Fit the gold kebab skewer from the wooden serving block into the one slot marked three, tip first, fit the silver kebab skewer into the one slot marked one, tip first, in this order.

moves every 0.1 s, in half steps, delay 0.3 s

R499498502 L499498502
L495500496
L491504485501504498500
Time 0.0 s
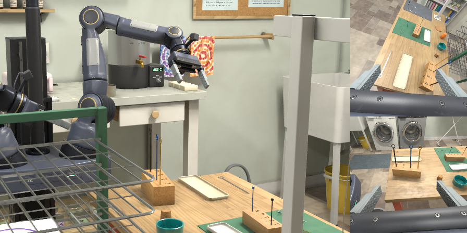C511 R416588658581546536543494410110e324521688 L514570746531564429420477444110e420518797

L482510466503508497500
L473514445506510496493
L464520428507514494500
L456524414508516492477
L454526409508518492500
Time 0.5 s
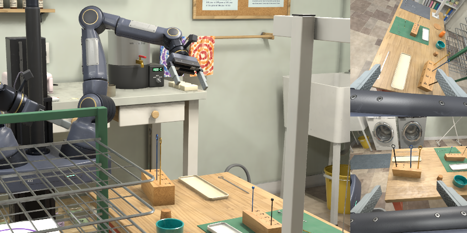C511 R417588659581546536543494410110e324521688 L512572741529564429418479447104e420518797

L452526408509518493464
L454526410509518493500
L452526408509518493473
L454526409508518492500
L452526408508520492496
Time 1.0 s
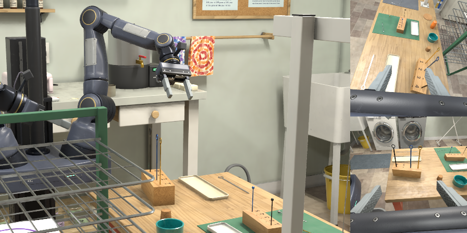C511 R417588658581546536543494410110e324521688 L501578718523568431410488458059e422518797

L454524410508520492500
L455524407508518492500
L464530417507514494500
L475540431503510497500
L488540451501506498500
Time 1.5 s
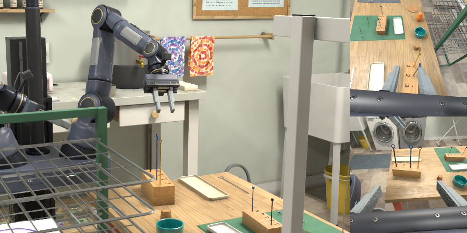C511 R417588658581546536543494410110e324521688 L489586694516573433404497474035e433516792

L497530472
L500518489
L499506497
hold
L499498502
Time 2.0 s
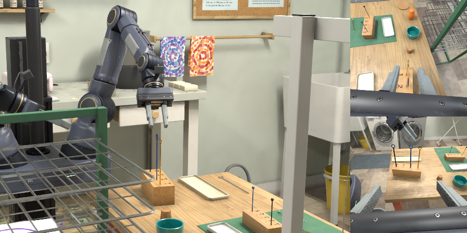C511 R417588658581546536543494410110e324521688 L485595680514574434402500480035e448517783

hold
hold
hold
L500498504
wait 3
L501510494500500500495
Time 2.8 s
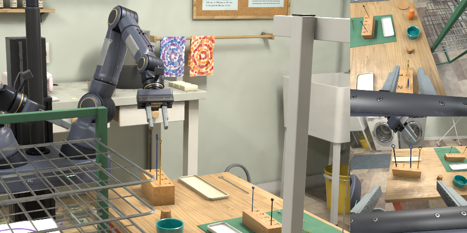C511 R416588658581546536543494410110e324521688 L485595679514574434402500480035e449517783

L503522484500500500488
L503534473
L506542466500500500487
L506538470
L503524477
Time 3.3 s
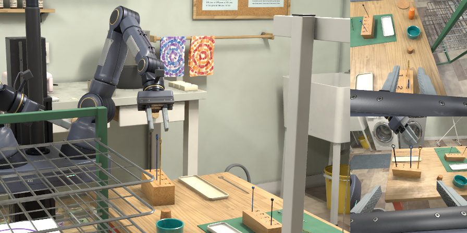C511 R416588658581546536543494410110e324521688 L486597678514574434402500480035e452518781

L499510491
hold
L499500502
hold
L499498502500500500478
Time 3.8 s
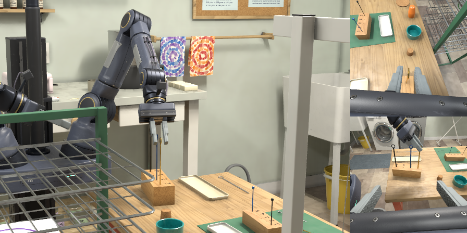C511 R417588658581546536543494410110e324521688 L487605671513574434402500480022e461521774

L499498502
hold
hold
hold
hold
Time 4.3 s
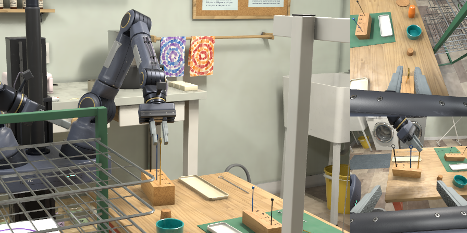C511 R416588658581546536543494410110e324521688 L487605671514574435402500480022e461521774

hold
hold
hold
hold
L497498501
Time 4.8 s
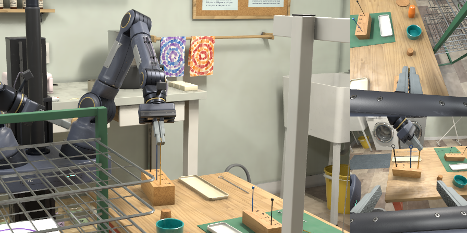C511 R417588658581546536543494410110e324521688 L487605671514574435402500480002e461521774

hold
hold
hold
L499480502
L499462502
L497444501
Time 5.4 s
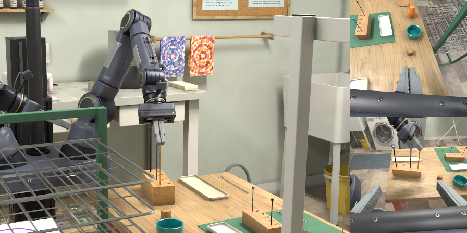C511 R417588658581546536543494410110e324521688 L487605671514574435402500480002e461521774

L497438501
L497442501
L500454504
L510464522
L518474545500498500500
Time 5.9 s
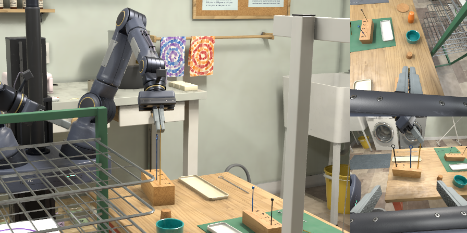C511 R417588658581546536543494410110e324521688 L487596671514574435402500479002e457519778

L512484564500496500500
L496494575500494500500
R497500501 L479502574500494500500
L467506566500494500500
L464510548
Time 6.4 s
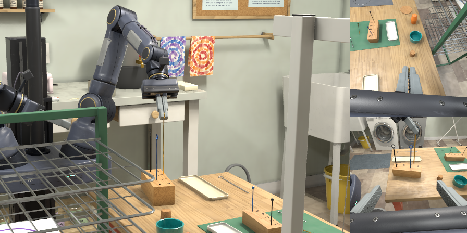C511 R417588658581546536543494410110e324521688 L489587679514574435402500478002e448517783

L470514529
L479516513
L489514506
L494508504
R499498502
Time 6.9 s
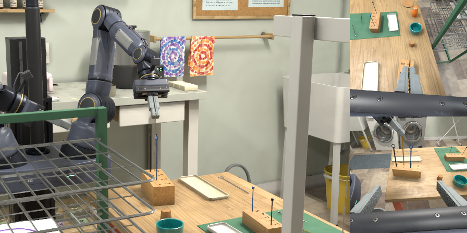C511 R416588658581546536543494410110e324521688 L482589693517574435403500475002e433516792

hold
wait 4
L500504500
L500508500
hold
L499500502
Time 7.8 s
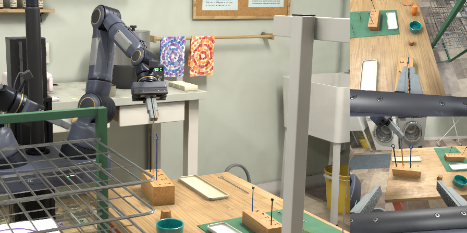C511 R416588658581546536543494410110e324521688 L481591694517574435403500475002e432516792

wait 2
L499500502
L499504502
L499508502
L499508502
L499504502
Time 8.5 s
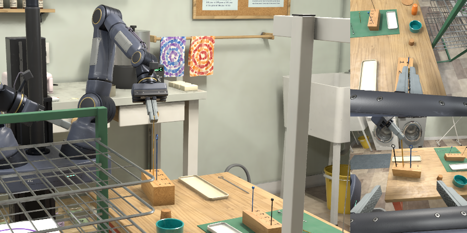C511 R416588658581546536543494410110e324521688 L481593693517574435403500475002e433516792

hold
hold
L499512502
L499524502
L499536502500498500500
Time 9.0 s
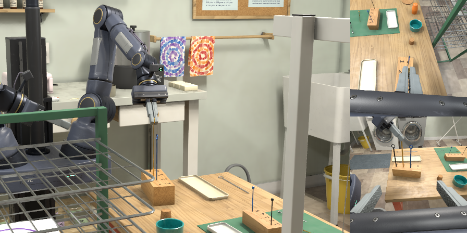C511 R416588658581546536543494410110e324521688 L481594693517574435403500475002e434516791

L499540502
L499536502
L497528503
L497518503
L499510502
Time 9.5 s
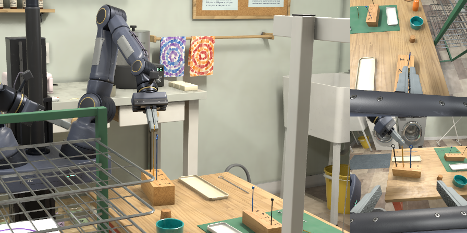C511 R416588658581546536543494410110e324521688 L481601693517574435403500474002e438516789

L499504502
hold
hold
L499504502500500500518
hold
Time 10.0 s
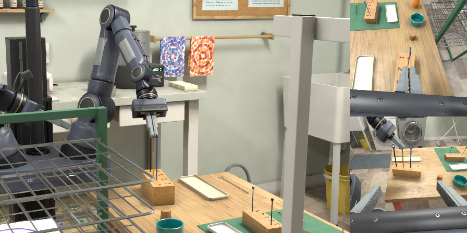C511 R416588658581546536543494410110e324521688 L481605694517574435404500474002e441516788

hold
hold
hold
hold
hold
hold
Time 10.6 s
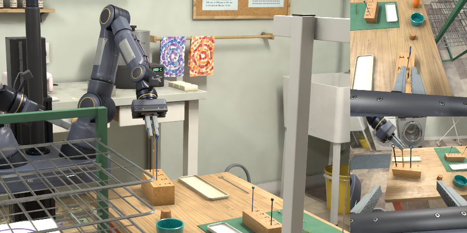C511 R416588658581546536543494410110e324521688 L481606694517574435404500474016e441516788

L498486504501500498503
L498470506501500498508
L501446513500500500500
L508432521
L533438534498498499500
L560466543498496499500
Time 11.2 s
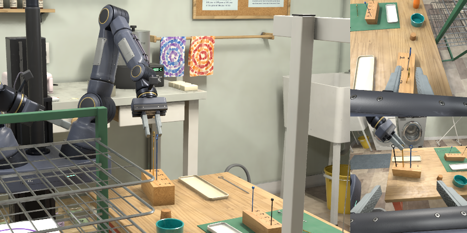C511 R416588658581546536543494410110e324521688 L481604694518574436404501474028e439516789

L578510542497492501500
L584544538496490498500
L585560536496488498500
L586564537496488498500
L588564538496488498500
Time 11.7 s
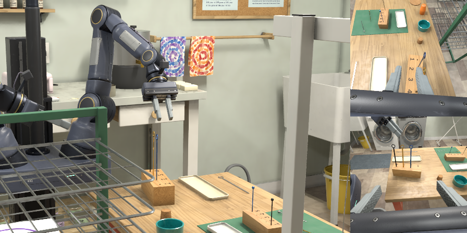C511 R416588658581546536543494410110e324521688 L492594702520573435404500471028e433517793

L586564539497490497500
L584564538499492497500
L581564535499494497500
L583564535
L583562535
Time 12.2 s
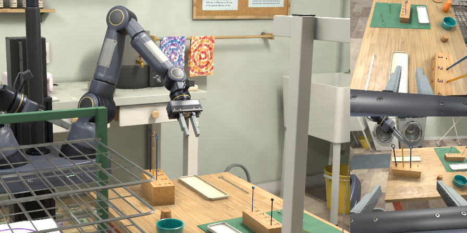C511 R416588658581546536543494410110e324521688 L515610711527571435408499462028e450517783

L580562537
L579566534498498499500
L568568525
L549564512
L528550501
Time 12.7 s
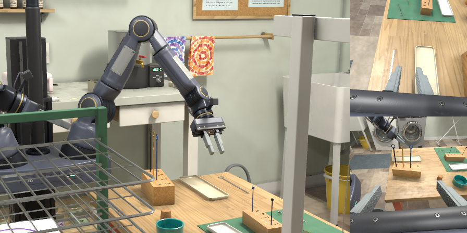C511 R416588658581546536543494410110e324521688 L536627720529571435409500459028e470525770

L509532495
L502516496
hold
hold
hold
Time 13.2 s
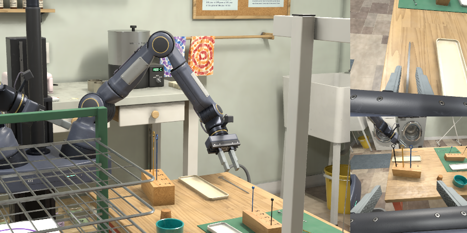C511 R417588658581546536543494410110e324521688 L548642723529570435409500459028e485537765

hold
hold
L496496498
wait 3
L500508496500500500496
L503520488500500500492
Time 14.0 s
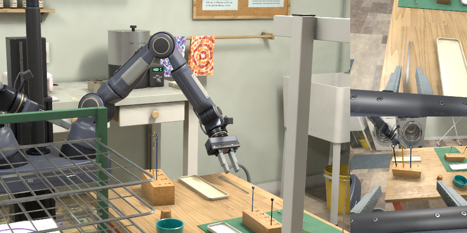C511 R417588658581546536543494410110e324521688 L548643722530570435409500459028e485537765

L506534485
L507538483
L504534491
L500522496
L500510500
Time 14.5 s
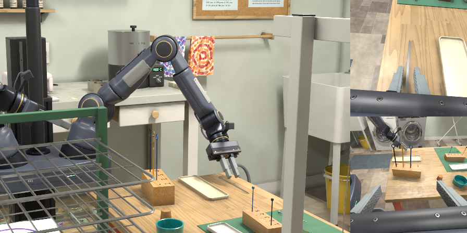C511 R417588658581546536543494410110e324521688 L549648720529570435409500459020e488540764

hold
hold
hold
L497502501500500500480
hold
hold
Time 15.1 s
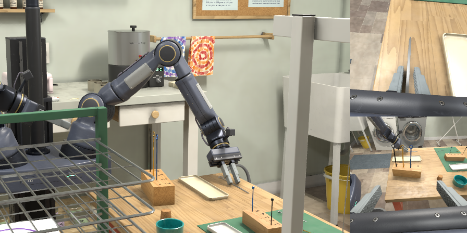C511 R416588658581546536543494410110e324521688 L549652719529570435409500459020e491544763

hold
hold
hold
hold
hold
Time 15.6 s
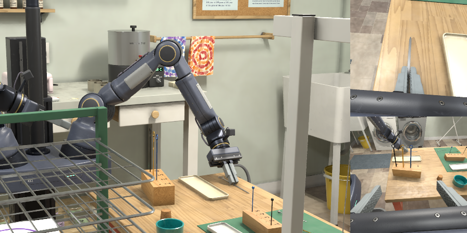C511 R417588658581546536543494410110e324521688 L549652719530570435409500459005e491544763

L498488499
L496472498503500499500
L489448489506504496500
L478434475513510495500
L466438457521518492500
L457450447527522488500
L453458443528524486500
L454456441528524486500
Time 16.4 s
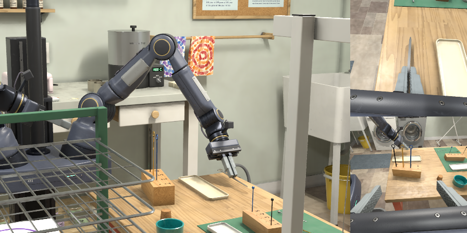C511 R417588658581546536543494410110e324521688 L548645717529571437408502460005e485537762

L452456440530526487500
L455458444530524487500
L455458444530524487500
L455458444530526487500
L456460446530526487500
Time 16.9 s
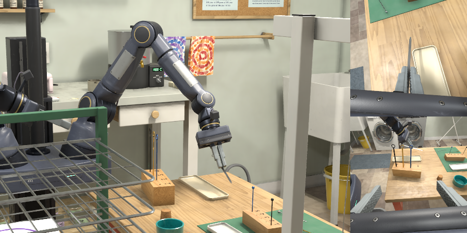C511 R417588658581546536543494410110e324521688 L537633703526582449404520482005e471527754

L456460446530526487500
L456460446529524484500
L459460450529524484500
L457460449530524487500e437506445
L460464450530524487500e442512447
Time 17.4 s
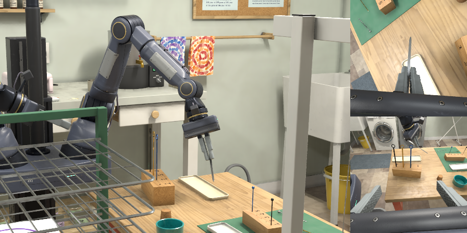C511 R416588658581546536543494410110e324521688 L525621687527591468407533515005e455523741

L459466454528524486500e448512454
L458468460530526487500
L460472467530524487500
L459478474530524487500
L457480479528526486500
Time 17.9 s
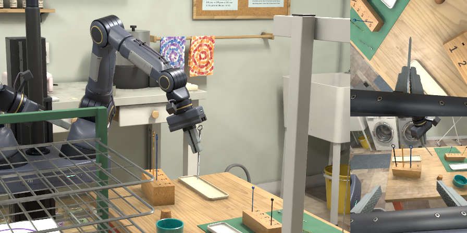C511 R416588658581546536543494410110e324521688 L514612674535593486418537543005e439524728

L458484486528526486500
L459490495530524487500
L456494501530524487500
L456498507530524487500
L455500513530524487500
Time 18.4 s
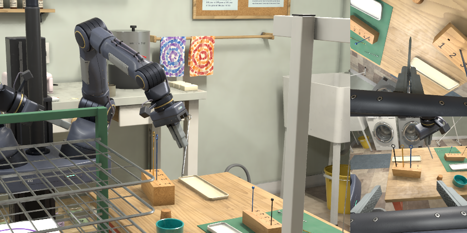C511 R416588658581546536543494410110e324521688 L504606667545589501435532569005e428527721

L455504518530524487500
L457504519528524486500
L455504518528524486500
L458506517527522488500
L471518516524518491500
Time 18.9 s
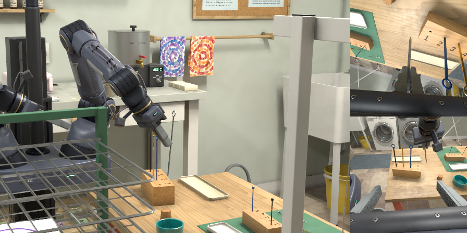C511 R416588658581546536543494410110e324521688 L493606668556582512454519587005e415528720

L490530513516512494500
L502532510
L506528507
L505516504
hold
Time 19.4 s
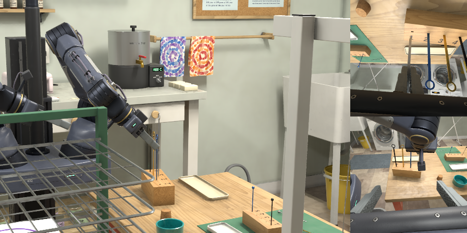C511 R416588658581546536543494410110e324521688 L484610672567572518473500596005e405531719

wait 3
L501498503
L503500503
hold
hold
L501498503
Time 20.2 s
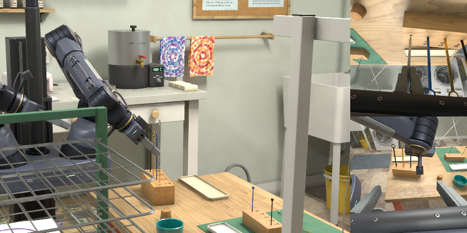C511 R416588658581546536543494410110e324521688 L485614673568571518474500597005e405533717

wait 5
L499502502
L499506502
L499506502
L501506503
L501506503500502500500
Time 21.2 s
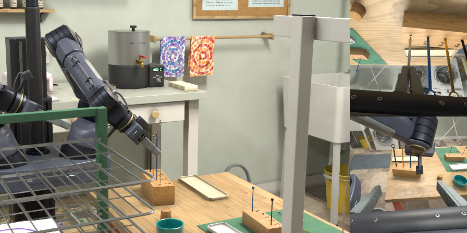C511 R416588658581546536543494410110e324521688 L485614673568571518474500597005e405533717

L499508502
L499506502
hold
hold
hold
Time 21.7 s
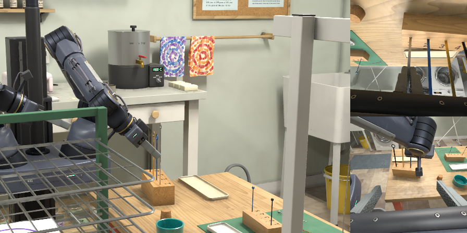C511 R416588658581546536543494410110e324521688 L485616673568571518475500597005e405533716

L501510503
L501524503
L499536502
L499540502
L499536502
L501528503
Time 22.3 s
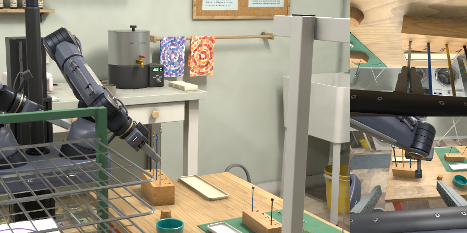C511 R416588658581546536543494410110e324521688 L485619673568571518475500597005e405535715

L499518502
L499512502
hold
L501504503
L501504503
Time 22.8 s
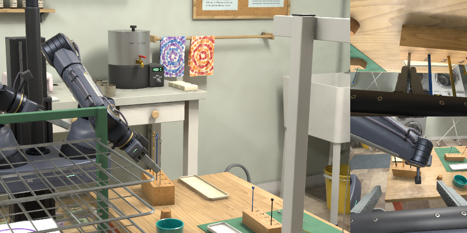C511 R416588658581546536543494410110e324521688 L485627673568571518475500597005e404539711

hold
L501504503499500502517
hold
hold
hold
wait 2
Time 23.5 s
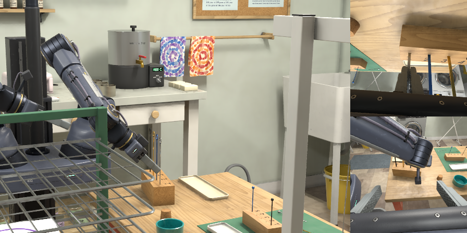C511 R416588658581546536543494410110e324521688 L485627673568571518475500597005e404539710

L497498501
L489494500
L477486497500500500509
L460472496
L448456499500500500531
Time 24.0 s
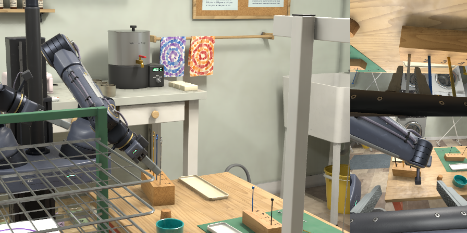C511 R416588658581546536543494410110e324521688 L485628673568571518475500597022e404539710

L451442512
L462436523500498500524
L477448523
L485466515
L494484508
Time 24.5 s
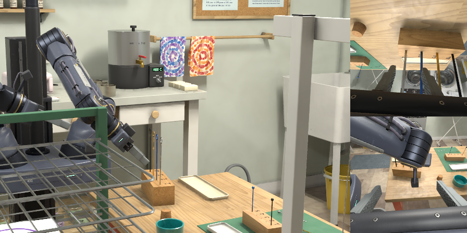C511 R416588658581546536543494410110e324521688 L475619673568571518475500597050e399535718

hold
hold
hold
hold
hold
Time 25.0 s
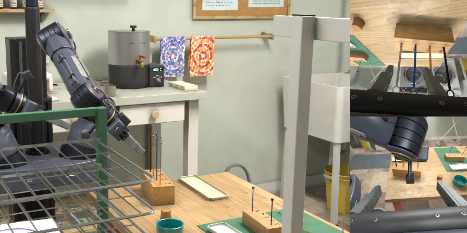C511 R416588658581546536543494410110e324521688 L471612676568571518474500597060e397531724

hold
hold
hold
hold
hold
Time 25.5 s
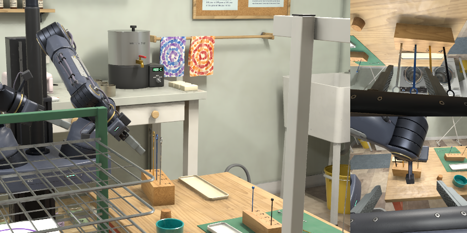C511 R416588658581546536543494410110e324521688 L471612676568571518474500597060e397531724

done
